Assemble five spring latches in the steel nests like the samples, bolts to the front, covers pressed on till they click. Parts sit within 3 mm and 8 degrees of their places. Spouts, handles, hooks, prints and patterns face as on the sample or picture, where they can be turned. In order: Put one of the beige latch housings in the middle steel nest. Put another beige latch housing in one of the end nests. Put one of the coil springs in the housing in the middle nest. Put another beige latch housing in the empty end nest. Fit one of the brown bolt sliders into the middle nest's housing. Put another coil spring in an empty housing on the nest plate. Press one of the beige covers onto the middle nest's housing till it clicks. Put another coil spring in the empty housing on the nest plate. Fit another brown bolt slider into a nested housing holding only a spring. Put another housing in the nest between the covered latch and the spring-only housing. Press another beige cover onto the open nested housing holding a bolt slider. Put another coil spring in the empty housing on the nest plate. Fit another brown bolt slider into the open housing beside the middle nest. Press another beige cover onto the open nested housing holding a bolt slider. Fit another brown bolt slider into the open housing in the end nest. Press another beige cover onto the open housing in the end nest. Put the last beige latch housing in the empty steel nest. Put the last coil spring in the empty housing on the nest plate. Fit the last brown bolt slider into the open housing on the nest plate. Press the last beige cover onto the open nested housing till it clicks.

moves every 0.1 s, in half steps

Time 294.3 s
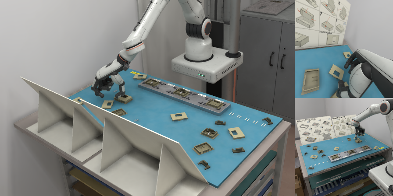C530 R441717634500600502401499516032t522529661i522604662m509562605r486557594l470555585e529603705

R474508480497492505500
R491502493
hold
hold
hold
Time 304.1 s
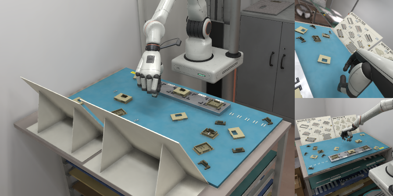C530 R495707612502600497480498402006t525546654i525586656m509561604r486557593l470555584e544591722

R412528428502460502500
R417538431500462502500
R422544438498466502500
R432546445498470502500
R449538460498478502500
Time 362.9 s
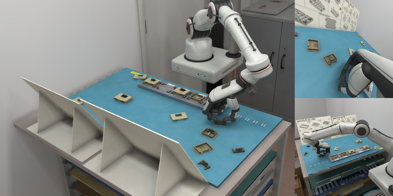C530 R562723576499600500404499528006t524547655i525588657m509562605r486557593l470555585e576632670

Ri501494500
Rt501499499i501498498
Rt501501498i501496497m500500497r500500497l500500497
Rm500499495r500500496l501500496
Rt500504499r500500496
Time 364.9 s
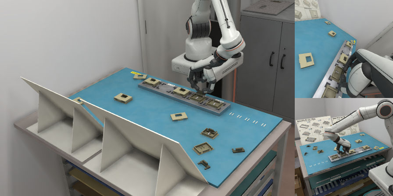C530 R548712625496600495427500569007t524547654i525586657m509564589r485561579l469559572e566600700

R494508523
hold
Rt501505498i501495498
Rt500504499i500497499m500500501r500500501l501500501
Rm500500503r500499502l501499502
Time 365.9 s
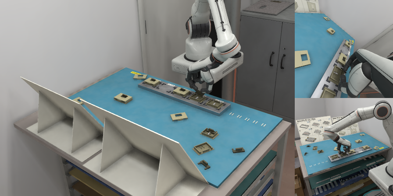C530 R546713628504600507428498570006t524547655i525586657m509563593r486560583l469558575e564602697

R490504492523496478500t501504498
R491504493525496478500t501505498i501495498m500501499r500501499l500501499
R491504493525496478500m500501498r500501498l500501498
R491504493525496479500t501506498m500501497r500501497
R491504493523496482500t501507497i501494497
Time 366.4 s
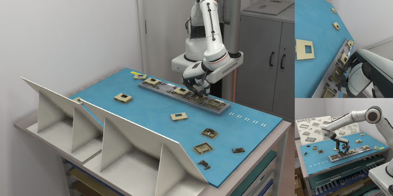C530 R545714627524592530426497567006t524547655i525586657m509564590r486561580l469559573e560611685

R493506497514498487500i501493497
R498508500m500500499l501501499
R500504502
R500502502
R498500502
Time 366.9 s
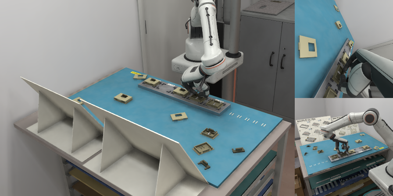C530 R545716626527590534425497566006t524547655i525586657m509564589r486561580l469560572e558615681

R498500502496500503500
R501498506488500510500
R506496509479500518500
R508496511473500523500
R508498511470500525500
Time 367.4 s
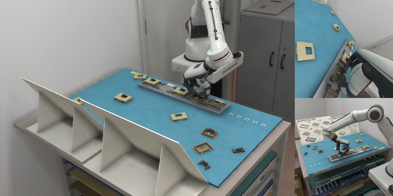C530 R545716627514597519425497567006t524547655i525586657m509564589r486561580l469560572e561609688

R508500511470500525500
R508500511470500525500
R506500509475500522500
R505502507481502518500
R503502506490502510500
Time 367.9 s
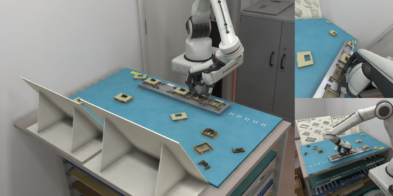C530 R546717627493600496426498567006t524547655i525586657m509564589r486561580l469560572e566601699

R501500504
hold
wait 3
Rt500504499i500496499
R498498502t500500501i500499500
R498496502t500499500i500501500
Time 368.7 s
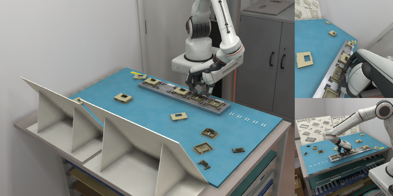C530 R546717627493600496426498567007t524547655i525585657m509564589r486561580l469560572e566600699

Rt500498500i500502500
Rt500497500i499504500m500500501r500500501l500500501
R500494502t500496500i499505500m500499507r500498506l500499502
R498486502m500497510r500498505l501497507
R494480503500498500500t500499499i500501499m500498511r500498509l501498504
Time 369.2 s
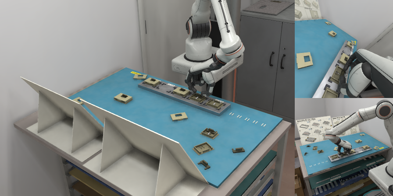C530 R545716627493600496426498567013t524543655i524591657m509562596r486559584l469558575e566600700

R478480504500494500500t500495499i500505499m500500508l501498507
R458482505500488500500t499489501i499510500r500499507l501499506
R424490509500478500500t497487506i498512505m499501503r500500503l501499505
R393496512500470500500r500500502
R375500515502464500500t498497503m500500501l500500501
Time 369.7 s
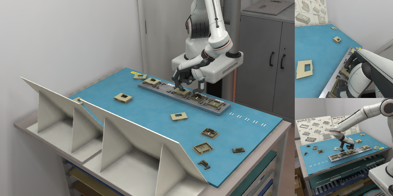C530 R530713629495600495416498555032t522529659i523604661m508562605r486558593l470555584e561596707

R369498514502462502500t500500501
R367498515500462502500
R365498515500462502500t501500500
R367498515501462504500
R367498515501462504500
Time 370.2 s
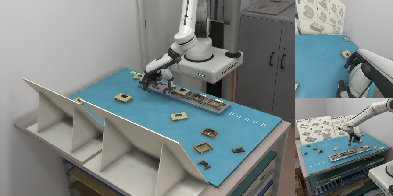C530 R494713633498600496402499521033t522529660i522604661m509562605r486558594l470556584e551592716

R367498515499464504500
R367498517499464504500
R365500517501462504500
R365500515501462504500
R369498514499464504500
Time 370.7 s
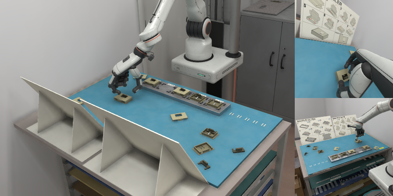C530 R462714636500600498401500488033t522529660i522604661m509562605r486558594l470556584e540593719

R372498514499464506500
R389498513499468506500
R405500512499474504500
R417500510499478504500
R422502509499480504500
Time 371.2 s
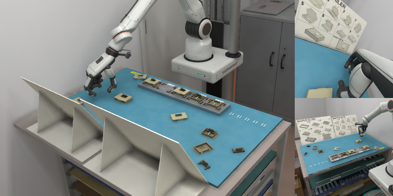C530 R432714639500600498409499459033t522529660i522604661m509562605r486558594l470556584e526598717

R426504509498480502500
R428508508498480502500
R428508506498480502500
R426508507498480502500
R424508507498478502500
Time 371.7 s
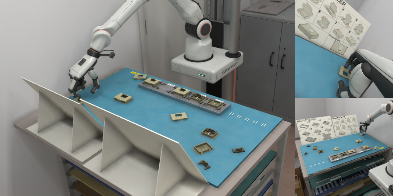C530 R409717641499600499420499440033t522529660i522604661m509562605r486558594l470556584e512607716

R438508507498482502500
R462506504498488502500
R484500501
hold
R500498500
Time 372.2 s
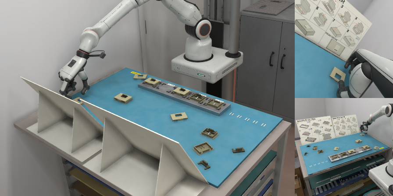C530 R400718643499600499426498433033t522529660i522604661m509562605r486558594l470556584e505612715

hold
hold
R508506497
R511512494
R513520492
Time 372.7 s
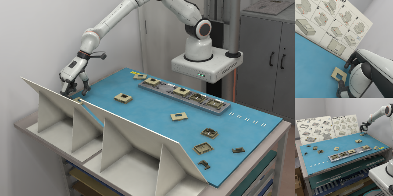C530 R401720642498600498426498433033t522529660i522604661m509562605r486558594l470556584e505613715

R509524494
R506520497
R504510499t501502495i501497495
R502508502t501508494i501492495
R502510502t501506498i500499500
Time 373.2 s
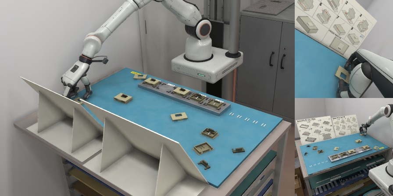C530 R402725641498600498426498433027t523532656i523600657m509562605r486558594l470556584e504614714

R500510502t500501500i501498498m500500499r500500499l500500499
R502506502t500501499i500497498m500499495r500500496l501500496
Ri501496497
Rt500504498i500495499m500500495r500500496l501501496
Rm500500495r500500496l501501497
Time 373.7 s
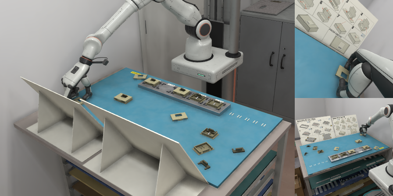C530 R402726641498600498426497433024t523534654i524599656m509561600r486557589l470556580e504614713

Rm500500496r500500496l500501497
R502500502m500500496r500501496l500501497
R502496502
R502486502m500501498r499502498
R506464501
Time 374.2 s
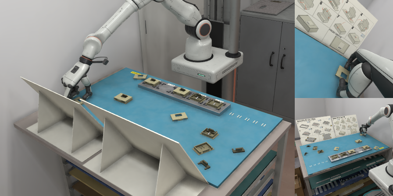C530 R402726641498600498426498433024t523534654i524598656m509562594r486558584l470558576e504614714

R514444500t501505499i501496499m500501498r499502498l500501499
R542436497m500501497r500501497l500501498
R572444492500498500500
R601460487500496500500m500501498r500501497l500501498
R622480487
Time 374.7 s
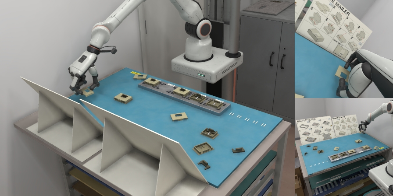C530 R413712639497600498426496433025t524535654i524598657m509563591r486560581l469559574e517603718

R633494485502496498500
R633500485502496498500
R633500485502496498500
R635500485
R637500484500496498500
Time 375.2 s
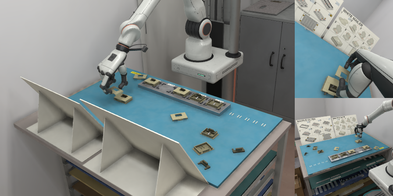C530 R452711635497600498428496430025t524535655i524598657m509564590r486561580l469560573e537592724

R637500484
R637500483502496498500
R635500483502496498500
R637502484501496496500
R635502485501496496500
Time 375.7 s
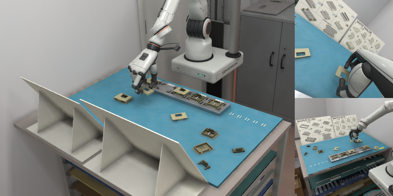C530 R488710630497600498431496428025t524535655i524598657m509564590r486561580l469560573e552588733

R637504484501496496500
R637504484499496496500
R637504484499496496500
R631502486502496498500
R611502487502496498500
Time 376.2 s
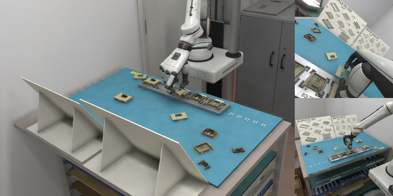C530 R524710626496600497433496426025t524535655i524598657m509564590r486561580l469560573e558587738

R589504489501496496500
R556512494
R528518497
R508520501
R500516502
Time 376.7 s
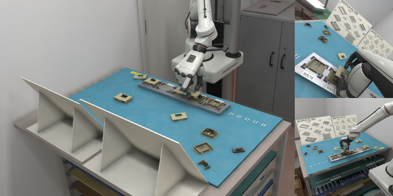C530 R538713624497600498434497425025t524535655i524598657m509564590r486561580l469560573e559587735

hold
hold
hold
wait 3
R498498500
hold
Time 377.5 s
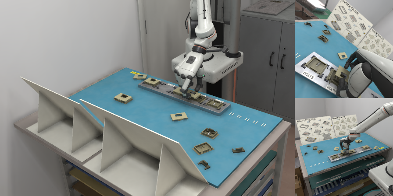C530 R537715624498600498434497425025t524535655i524598657m509564590r486561580l469560573e559588735

hold
hold
R503500504t500509498i501491497m500499501r500500501l501499501
R509500503498500498500t501514496i502486495
R517498503495500497500t501517494i502484493
R523500506495500493500t501518494i503483493m500501499r500501499l500500499
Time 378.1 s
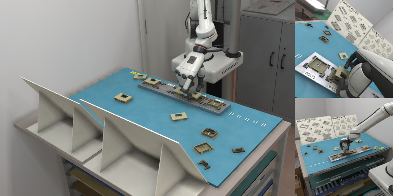C530 R539715624499600497434497425025t524535655i524598657m509563591r486560581l469559573e559587736

R523504506495500493500
R519506505495500495500l500501499
R511508502m500500499
R504512501
R500512502
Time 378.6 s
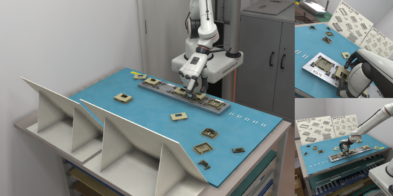C530 R544717624503600493434497425025t524535655i524598657m509564589r486561580l468560572e559587736

R498508502
R498504502
R498504502
hold
hold
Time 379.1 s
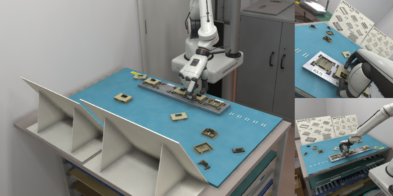C530 R544719624503600493434497425025t524535655i524598657m509564589r486561580l468560572e559588734

hold
R498502502
R498504502
R498506502
R498508502
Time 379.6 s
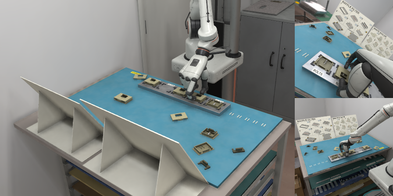C530 R544719624503600493434497425025t524535655i524598657m509564589r486561580l468560572e559588734

R500510502
R501512504
R499516504
R499518504
hold
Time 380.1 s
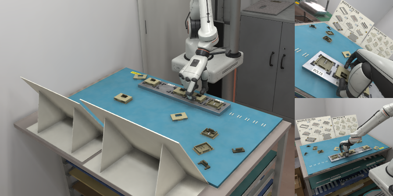C530 R544719624503600493434497425025t524535654i524599656m509564589r486561580l468560572e559588734

hold
R499514504t501513497i502486496
R501512504t500505499i500495499
R500510502t500499500i500501500
R498508502t500498500
R498504502t500497500i500502501
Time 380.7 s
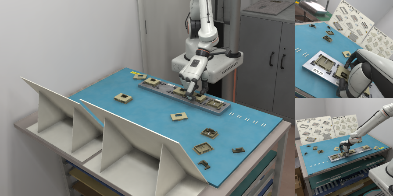C530 R544720624503600493434497425026t524534654i524599656m509564589r486561580l468560572e559588733

R500498502t499497502i499503503
R500492502t499497503i499503504
R500488502t499498503i499502504
R498486500i500500501m500499502r500499502l500499502
R498484500t500500501m500499508r500500505l500500504
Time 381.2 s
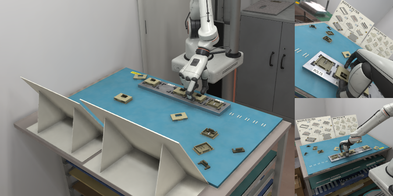C530 R544719624503600493434497425032t523530657i523604661m509564589r486561580l468560572e559588735

R498468502t500500501i500500499m500497511r500497508l501498505
R501454504m500499510r500499504l502497508
R501454504i499500500m500500507r500496506
R499468504m500501504r500497505l501498504
R498484502m500500503r500498504l500500503
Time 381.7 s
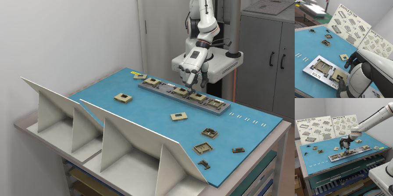C530 R544710625503600493434497425031t523530658i523603660m509562603r486557590l470556582e559587742

Rr500500502l500500502
Rr500501502
hold
hold
B500505500
B501514500
